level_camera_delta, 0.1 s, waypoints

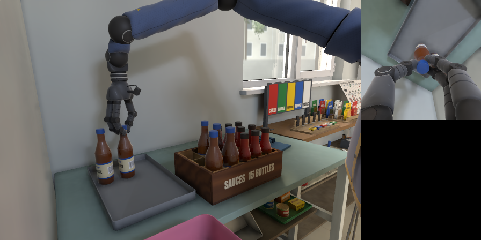R -222 192 789, -1 100 0, -45 0 -89, 13, tips 0 -18 175, 15 18 176, -15 18 176. Base. Camera 387, -1 21 98, 100 4 0

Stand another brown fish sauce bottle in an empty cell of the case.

R500484499501500500487t500522489i500484494m500483493 B500500500
